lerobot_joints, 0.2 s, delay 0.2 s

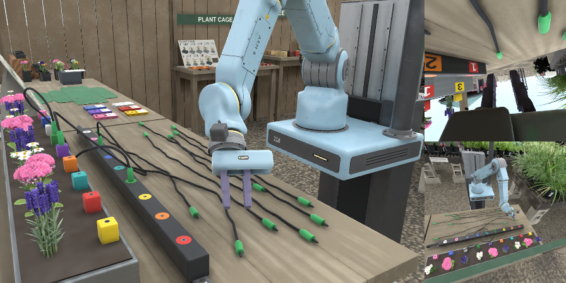R joints -28 47 -7 106 99 38 30, 581 319 66, 31 62 -72, -90 44 0, 24. Torso joints 516. Base. Camera 886 799 352, -47 -83 -30, -87 49 0
{"j1.pos": -28.4, "j2.pos": 47.2, "j3.pos": -7.2, "j4.pos": 106.4, "j5.pos": 99.2, "j6.pos": 38.2, "j7.pos": 30.3, "grip.pos": 33, "t1.pos": 515.7, "forward.pos": 0.0, "left.pos": 0.0, "turn_left.pos": 0.0}

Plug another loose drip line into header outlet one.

{"j1.pos": -29.0, "j2.pos": 49.0, "j3.pos": -7.3, "j4.pos": 106.1, "j5.pos": 102.1, "j6.pos": 38.7, "j7.pos": 27.5, "grip.pos": 33, "t1.pos": 515.8, "forward.pos": 0.0, "left.pos": 0.0, "turn_left.pos": 0.0}
